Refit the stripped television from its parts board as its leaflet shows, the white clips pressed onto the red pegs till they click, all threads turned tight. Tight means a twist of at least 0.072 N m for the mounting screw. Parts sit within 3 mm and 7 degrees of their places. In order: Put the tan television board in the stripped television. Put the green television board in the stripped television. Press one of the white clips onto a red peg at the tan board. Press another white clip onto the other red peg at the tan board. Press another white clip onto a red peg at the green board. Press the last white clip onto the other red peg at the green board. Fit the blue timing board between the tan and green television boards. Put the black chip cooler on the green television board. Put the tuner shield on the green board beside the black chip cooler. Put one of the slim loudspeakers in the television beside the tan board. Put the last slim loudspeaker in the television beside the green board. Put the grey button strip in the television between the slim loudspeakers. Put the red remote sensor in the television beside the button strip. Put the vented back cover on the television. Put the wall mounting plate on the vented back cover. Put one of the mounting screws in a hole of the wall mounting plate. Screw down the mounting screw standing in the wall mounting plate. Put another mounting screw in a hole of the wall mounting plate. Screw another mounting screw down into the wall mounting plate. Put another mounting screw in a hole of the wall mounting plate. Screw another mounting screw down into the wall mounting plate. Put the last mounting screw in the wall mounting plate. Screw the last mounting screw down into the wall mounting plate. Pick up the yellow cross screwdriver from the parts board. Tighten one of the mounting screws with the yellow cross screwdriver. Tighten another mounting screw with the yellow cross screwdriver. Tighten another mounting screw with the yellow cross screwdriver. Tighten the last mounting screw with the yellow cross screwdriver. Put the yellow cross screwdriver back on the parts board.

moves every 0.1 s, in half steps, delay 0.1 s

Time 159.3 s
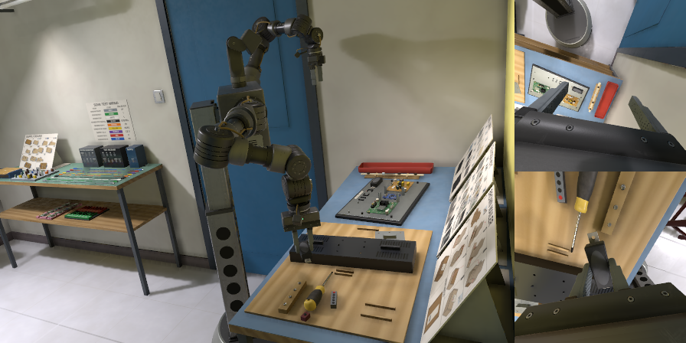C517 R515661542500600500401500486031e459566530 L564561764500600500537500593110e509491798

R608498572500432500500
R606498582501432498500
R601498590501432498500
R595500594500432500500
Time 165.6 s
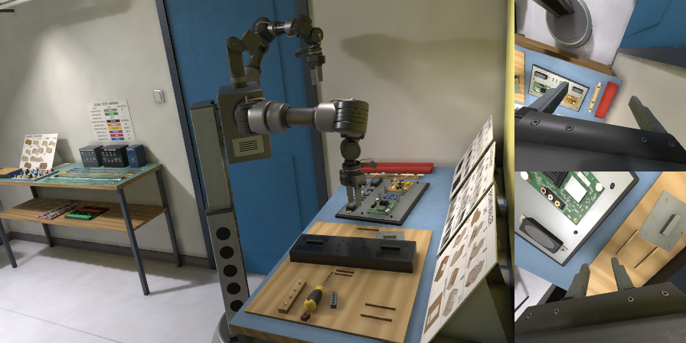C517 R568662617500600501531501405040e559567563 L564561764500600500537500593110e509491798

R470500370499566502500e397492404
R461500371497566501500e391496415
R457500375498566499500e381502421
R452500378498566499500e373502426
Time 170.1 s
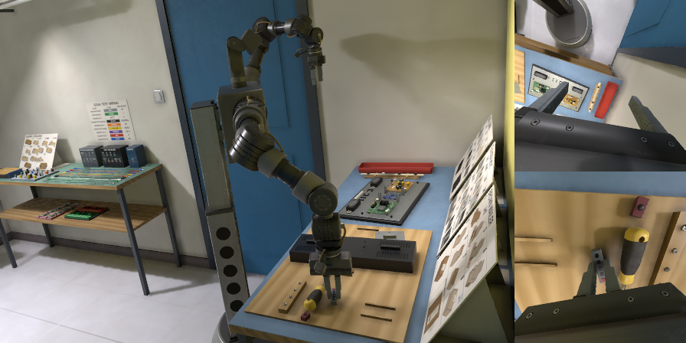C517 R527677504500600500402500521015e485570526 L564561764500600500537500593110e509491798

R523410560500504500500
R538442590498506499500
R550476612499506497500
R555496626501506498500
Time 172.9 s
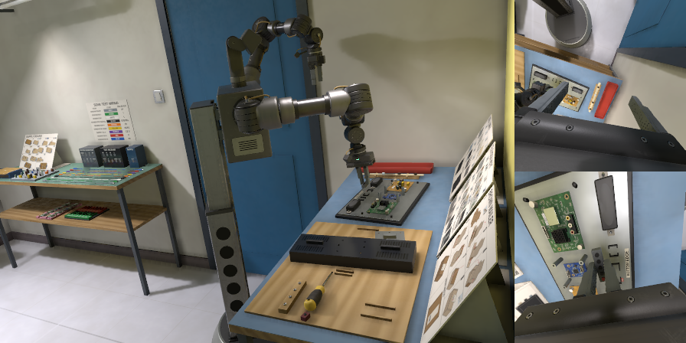C517 R592662673513599494417515553015e578564621 L563561765500600500537500593110e509491798

R529542590500504496500
R517558553
R508564523501502498500
R502546501
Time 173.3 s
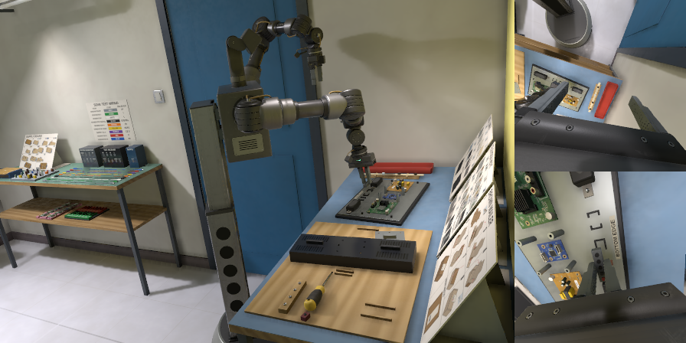C517 R597671690515599493418516555015e576571642 L564561765500600500537500593110e509491799

R502522496
R502506496
hold
hold
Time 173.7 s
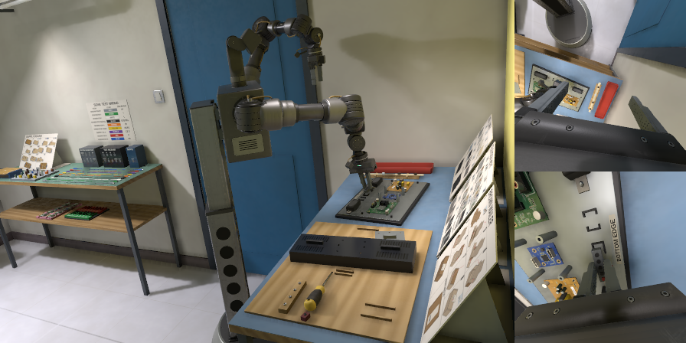C517 R598675689516599494419516556015e575576643 L564561765500600500537500593110e509491799

hold
hold
hold
hold
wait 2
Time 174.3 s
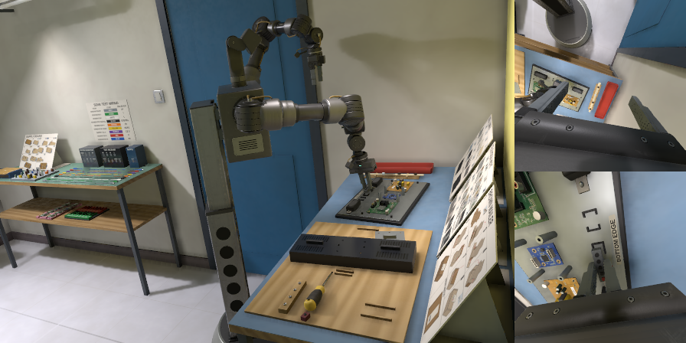C517 R598675689516599494419516556015e575576643 L563561765500600500537500593110e509491799

R500504500
R499508497
R499510497
R498510499
hold
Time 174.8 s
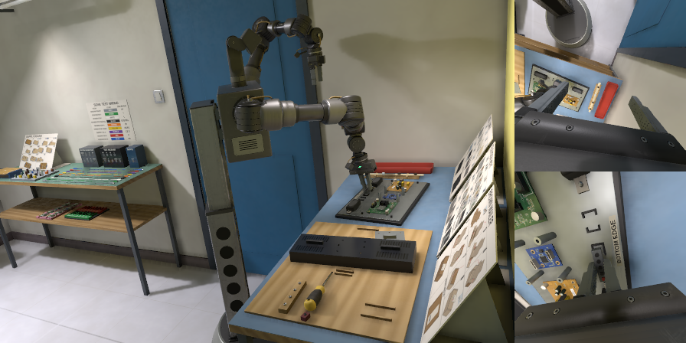C517 R598677689516599494419516556015e575577643 L563561765500600500537500593110e509491799

R496502500
R494502499
R492502499
R496502498503500508500
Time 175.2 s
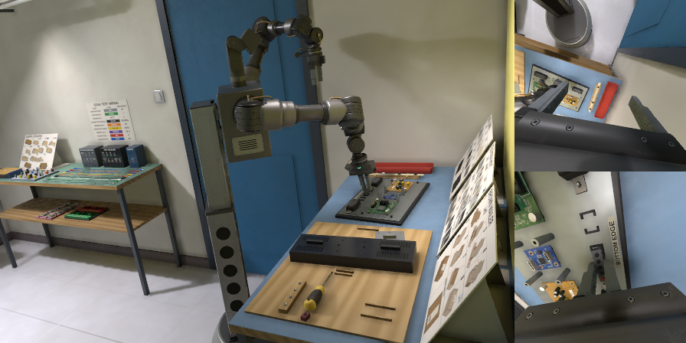C517 R597678689516599494419516556015e575578643 L563561765500600500537500593110e509491799

R498502499506500516500
R498504499508500521500
R498504499507500520500
R498504499505500513500
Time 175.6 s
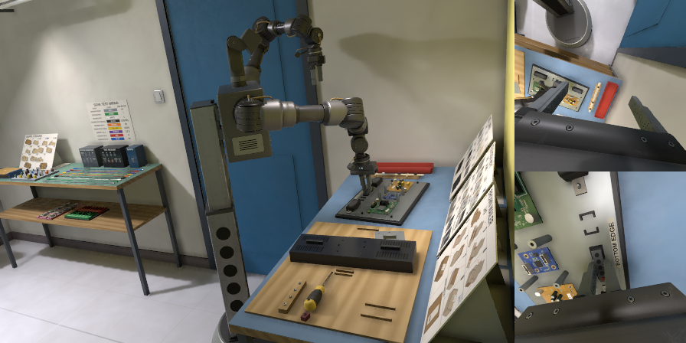C517 R597678689507600498418507556015e575578640 L564561765500600500537500593110e509491799

R500504500501500507500
R500504500
R502504501
hold
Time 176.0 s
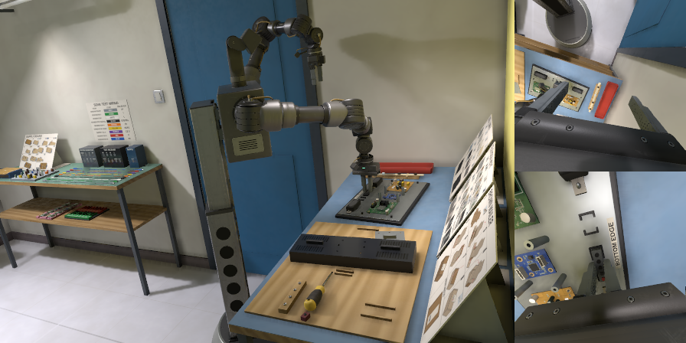C517 R597679689500600500418500557015e575579640 L563561765500600500537500593110e509491799

hold
hold
R501502498
R501498498499500502510
R501498498499500502509
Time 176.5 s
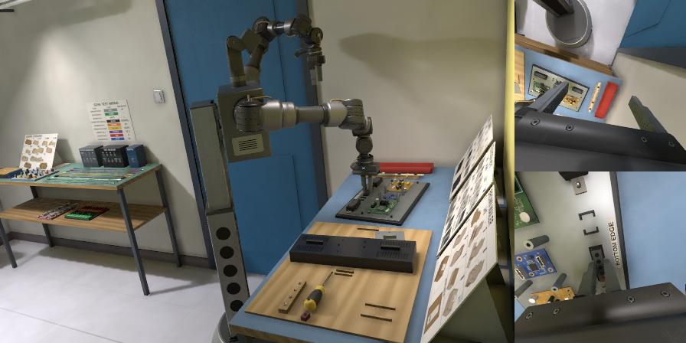C517 R597679689501600500417500556015e575580640 L563561765500600500537500593110e509491799

R500498500500500500500
hold
hold
hold
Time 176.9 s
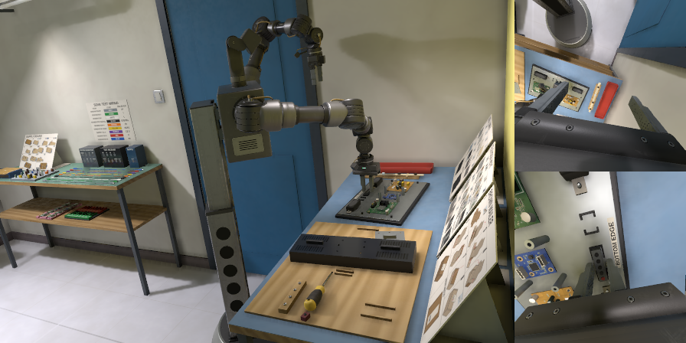C517 R597678689500600500417500556024e575579640 L563561765500600500537500593110e509491799

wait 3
R500482500
R499458497
R493428480
R482414455
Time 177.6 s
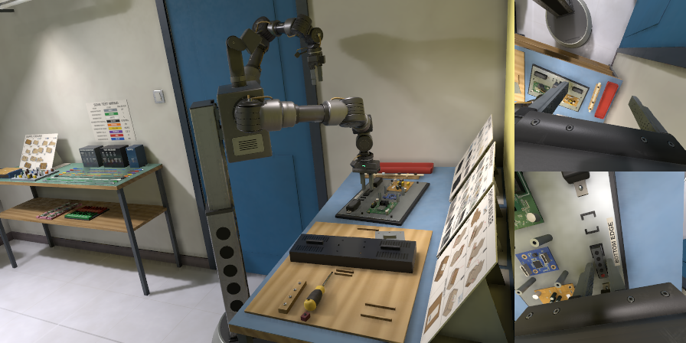C517 R597676689500600500417500556024e576577639 L564561765500600500537500593110e509491799

R467436419500502500500
R456472388500502500503
R449494370e500490367
R447500369e490490370
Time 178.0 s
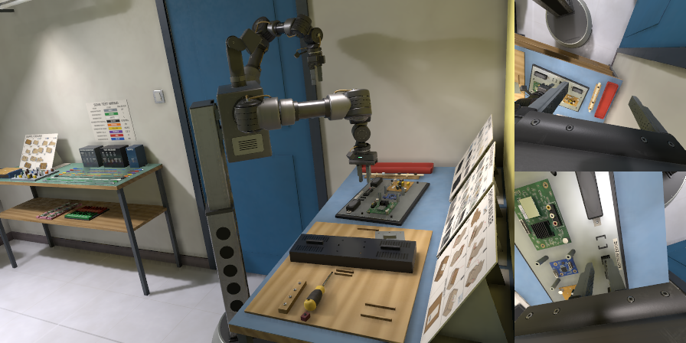C517 R591662674501600500418501557024e578569620 L563561765500600500537500593110e509491799

R446500371499502502500
R446500371
R450500372499502502500
R451502369
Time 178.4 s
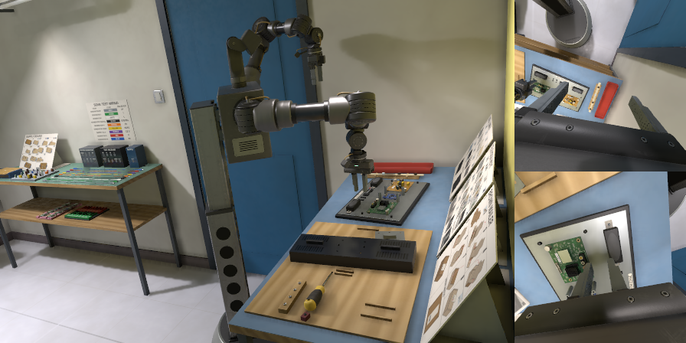C517 R580662648501600500418501558027e574567594 L564561765500600500537500593110e509491798

R454502368e440492375
R456500368499502502503
R460500370
R462500369
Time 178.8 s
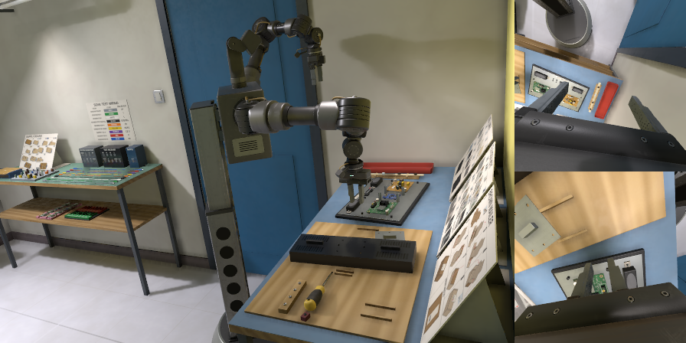C517 R571662621500600500419500559027e562566568 L564561765500600500537500593110e509491798

R462500369500502500500
R460500368e384494401
R452500371
R445500374
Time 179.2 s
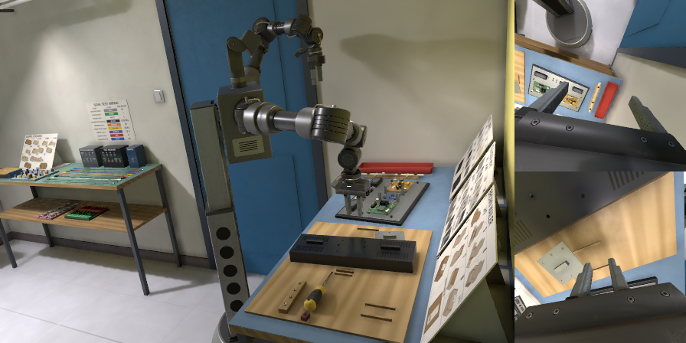C517 R562662594500600500420500559030e539566545 L564561765500600500537500593110e509491798

R433500382498502499503
R427498386
R422500387
R424500387499502502500
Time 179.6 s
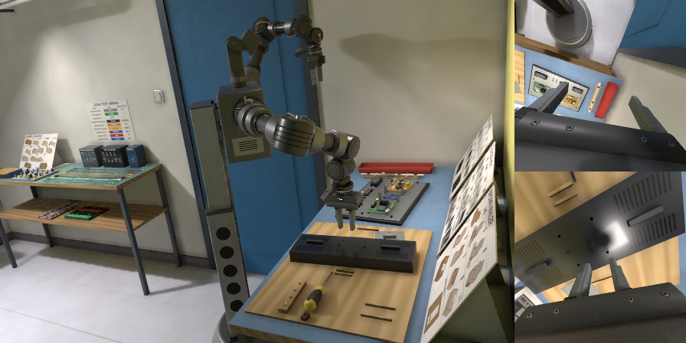C517 R549662569501600500420500560033e510567530 L564561765500600500537500593110e509491798

R427500386
R429500385500502500500
R433500382
R436500379498502499503e413488505
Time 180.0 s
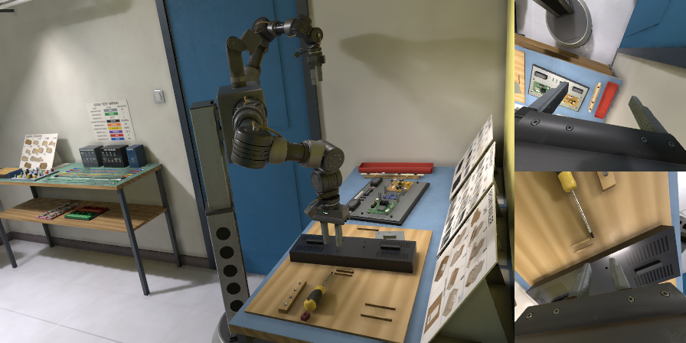C517 R533662545500600501421500561033e481569526 L563561765500600500537500593110e509491798

R437500378e431486508
R439500378497502501503e449490507
R441500377e463494506
R440502379e477496503
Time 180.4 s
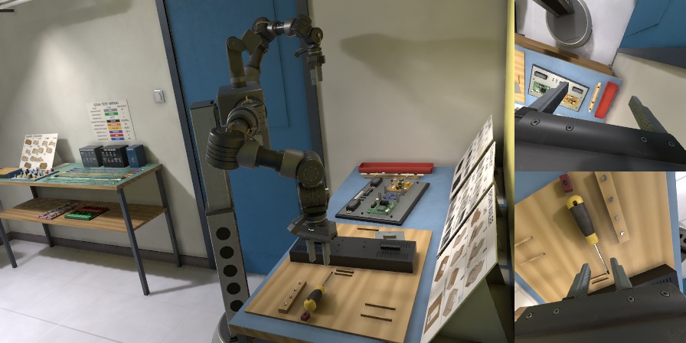C517 R520662520500600500422500562037e465568528 L563561765500600500537500593110e509491798

R440506379
R445516388500502500500
R461542418
R479562452
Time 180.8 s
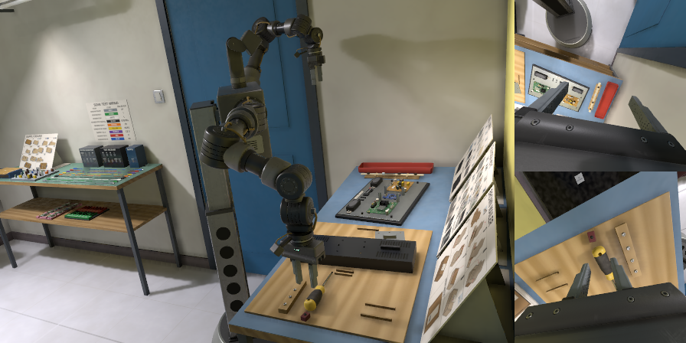C517 R507664496500600501422500563037e464567528 L563561765500600500537500593110e509491798

R493556480
R500534496
R502514501
R499504502498500499500
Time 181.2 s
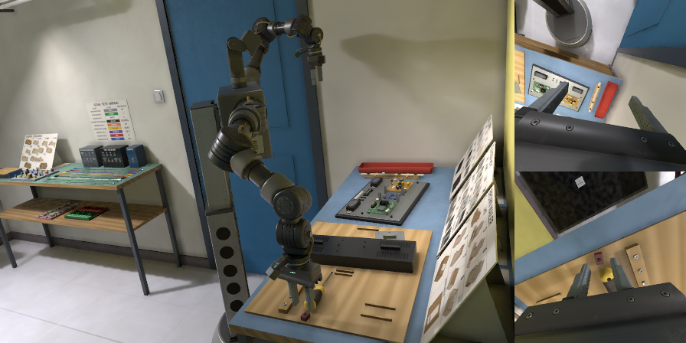C517 R504674489500600501422499563037e470569527 L564561764500600500537500593110e509491798

hold
hold
hold
hold
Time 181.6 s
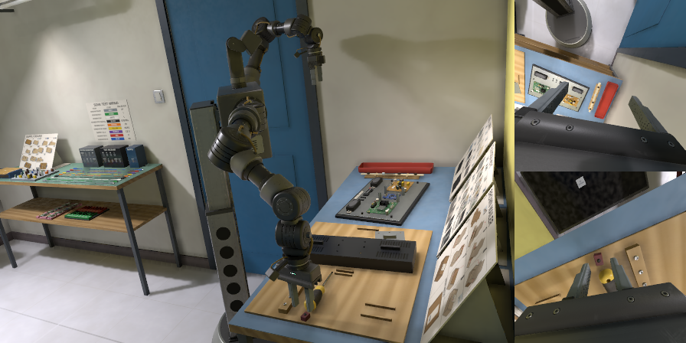C517 R504675490500600500422500563037e470569527 L563561765500600500537500593110e509491798

R502500501
hold
hold
hold
R501516498500502500489
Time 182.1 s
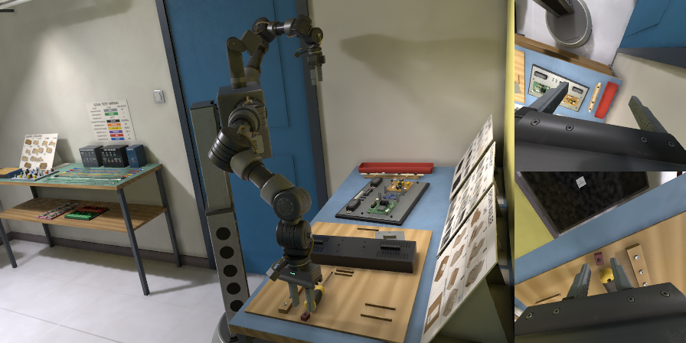C517 R504675490500600500422500563037e470569527 L563561765500600500537500593110e509491798

R503532497500504500487
R503536499
R500528500
R498514499
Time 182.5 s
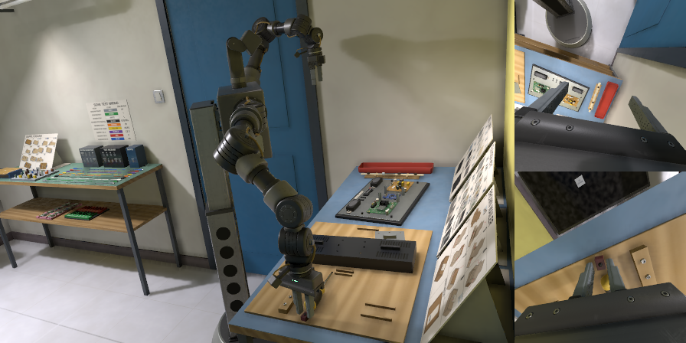C517 R505681489500600500423500564024e474571527 L564561765500600500537500593110e509491798

R500504500
hold
R500500500500500500476
R500500500
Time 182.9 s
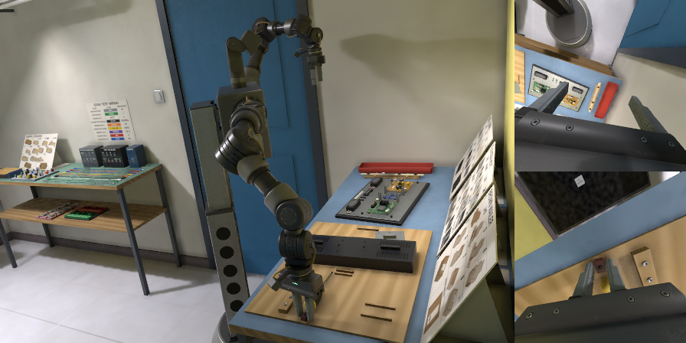C517 R505682489500600500423500564024e475571527 L563561765500600500537500593110e509491798

hold
hold
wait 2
R500458500e470494505
R502416505500498500500
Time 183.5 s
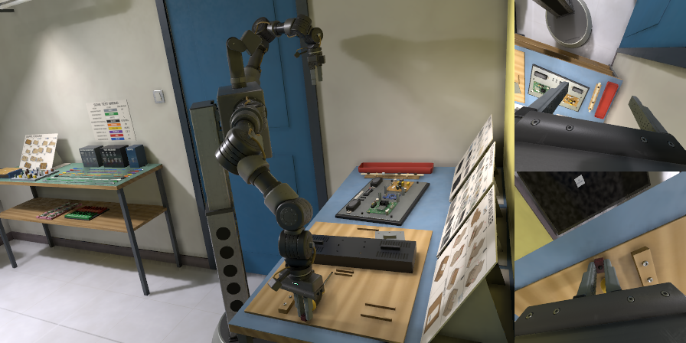C517 R505682489500600500423500564015e475571527 L563561765500600500537500593110e509491798

R512400533500486500500
R525412563500470500500
R541446593501454498500
R552478613501442498500e483494504
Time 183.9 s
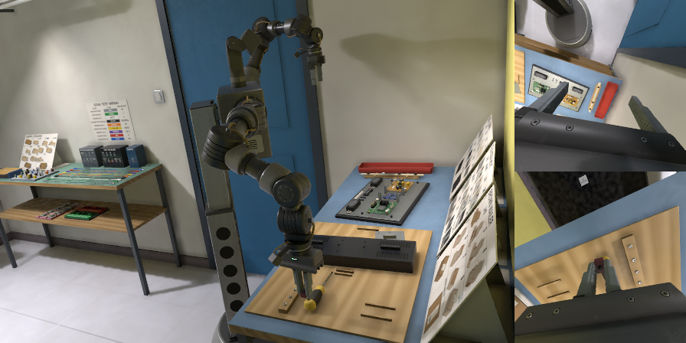C517 R507665495501600499417501556015e464566528 L563561765500600500537500593110e509491798

R556498624500438496500e494500499
R558500625500438496500e512504498
R556500624500438496500e529506493
R560500625500438496500
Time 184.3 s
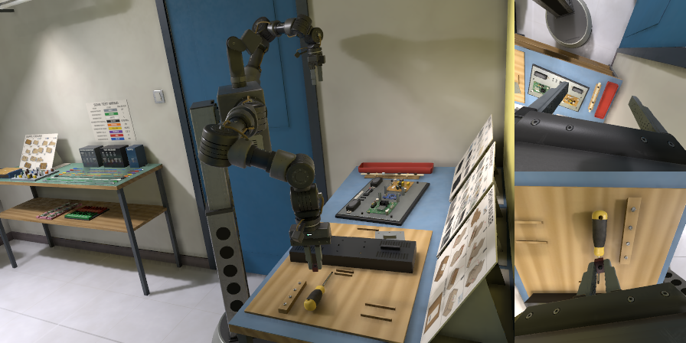C517 R518662519503600499402503518015e463565529 L564561765500600500537500593110e509491798

R564500625499438497500
R566500621499438497500
R572500617497438497500
R574500612497438497500
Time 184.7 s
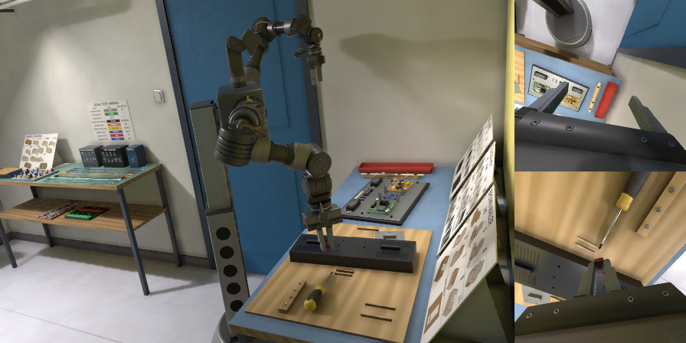C517 R532662544506600499404505473015e476566527 L563561765500600500537500593110e509491798

R580500608497438497500
R583500607497438497500
R580498608495440496500
R574498612495440496500e638508543
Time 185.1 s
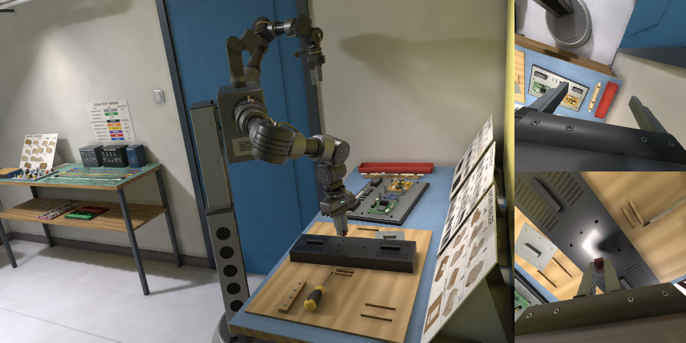C517 R548662567508600500425506434015e503569528 L563561765500600500537500593110e509491798

R564500616493438495500
R556498624493438495500
R548500627493440495500
R545500630493440497500e634498600
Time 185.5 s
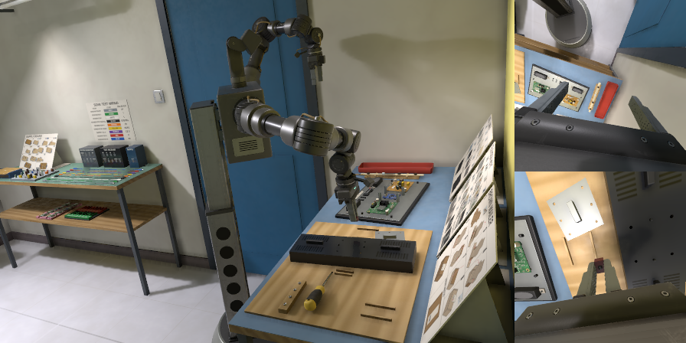C517 R562662590511599500461504408015e531571539 L564561765500600500537500593110e509491798

R540500630493438497500e625488614
R539498629493440497500e614476626
R537498633493440497500e603472635
R536498630491440496500
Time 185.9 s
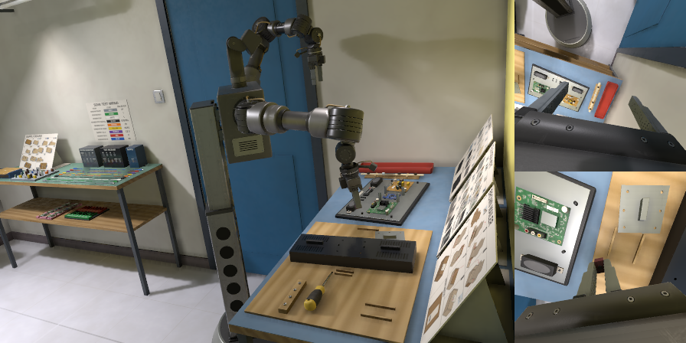C517 R571662617514599500503499400015e557570562 L564561765500600500537500593110e509491798

R536498630491438496500
R534498630491438496500
R534500630491440496500
R534502630492442494500e532496631
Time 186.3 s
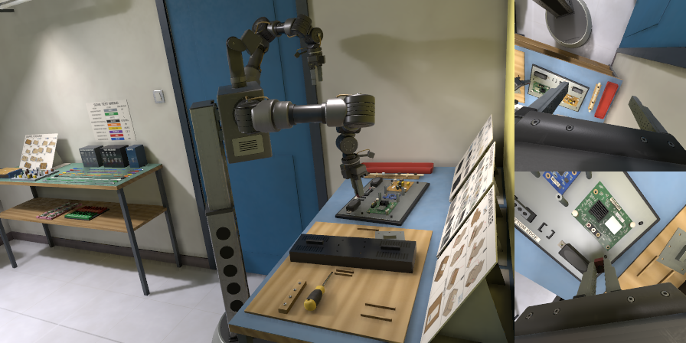C517 R578662641516599499541493409015e573568590 L564561765500600500537500593110e509491798

R532512624491444496500
R527524609493450497500
R518548575494464498500
R509566534499482497500
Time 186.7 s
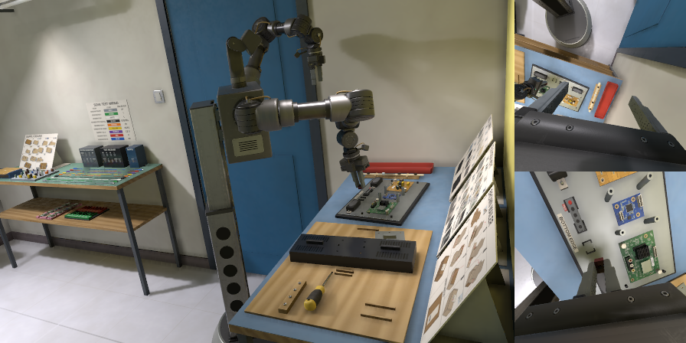C517 R586664670518598499576485437015e578569616 L563561765500600500537500593110e509491798

R505556509501494498500
R503532499
R501514498
hold
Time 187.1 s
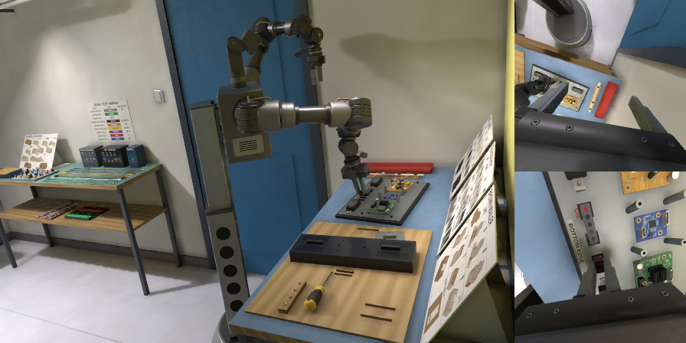C517 R587675674519598500581484444015e578577622 L564561764500600500537500593110e509491798

hold
hold
hold
hold
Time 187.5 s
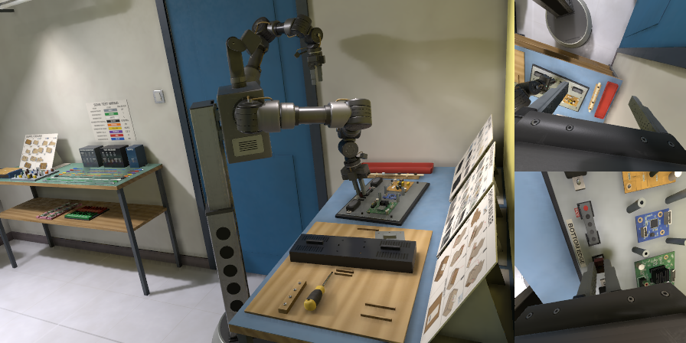C517 R587675675519598500581484444015e578577622 L563561765500600500537500593110e509491798

hold
hold
hold
R498504499
R498510499
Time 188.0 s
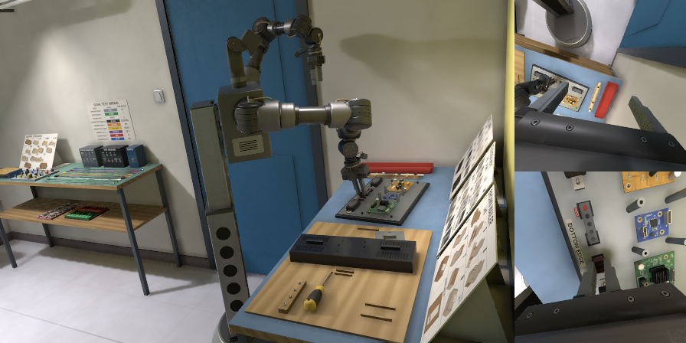C517 R587675674519598500581484444015e578577622 L563561765500600500537500593110e509491798

R501512498
R500512500
R498506499
R496502500
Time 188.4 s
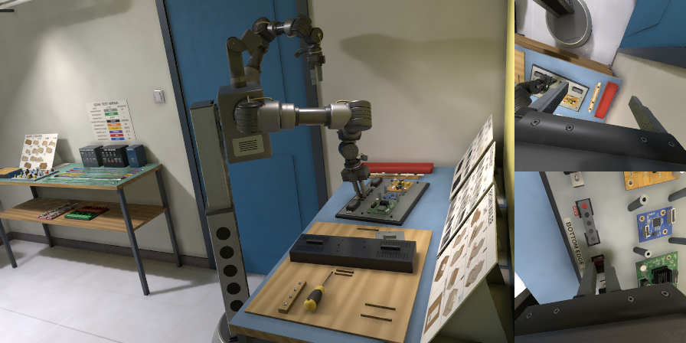C517 R587678674519598500581484444015e577579622 L563561765500600500537500593110e509491798

R494500498
R494500498499500502500
R496500498500500511500
R496502498500500520500
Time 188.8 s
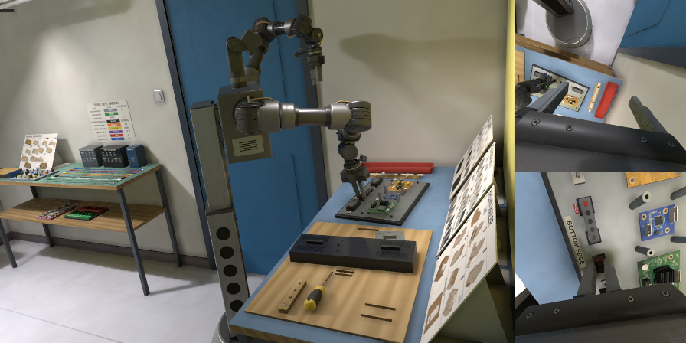C517 R587678674520598500581484444015e577579622 L564561765500600500537500593110e509491798

R496502498501500524500
R498504499499500523500
R498504499499500517500
R498506499500500511500
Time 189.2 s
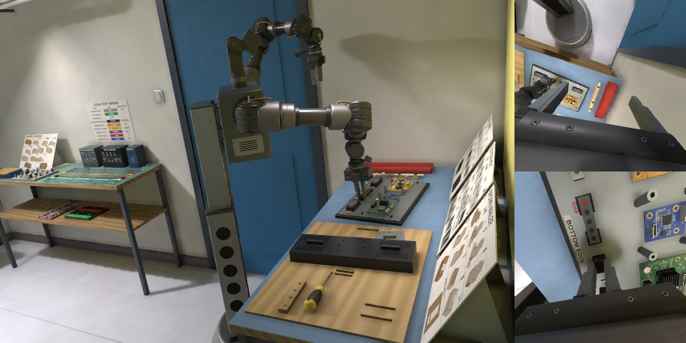C517 R587678674505600500582496443015e577579621 L564561765500600500537500593110e509491798

R500506500
hold
R500502500
hold
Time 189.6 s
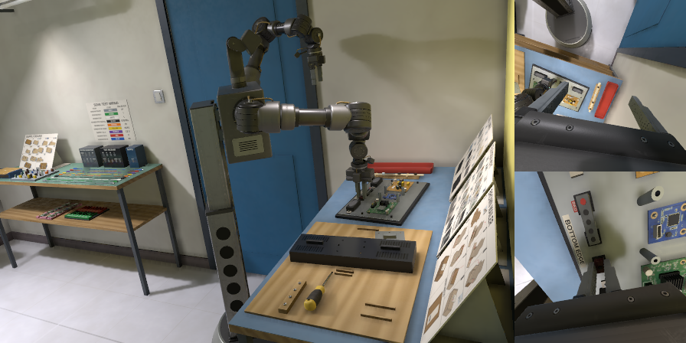C517 R587679674500600500582500443015e577580622 L563561765500600500537500593110e509491798

hold
R500502500500500500510
R500502500500500500509
hold
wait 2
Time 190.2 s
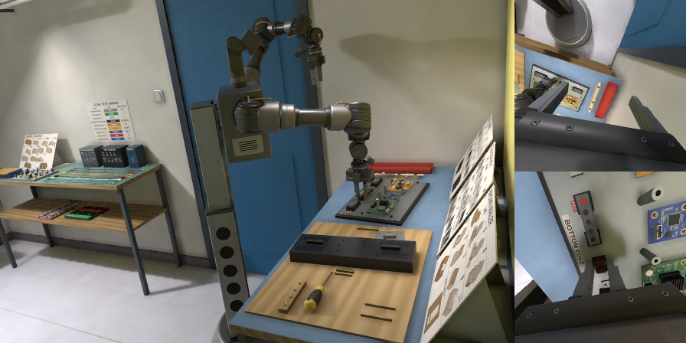C517 R587680674500600500582500443024e577580622 L563561765500600500537500593110e509491798

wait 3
R500476500
R500452496500500500503
R500424480
R498414458500498500507e505432452
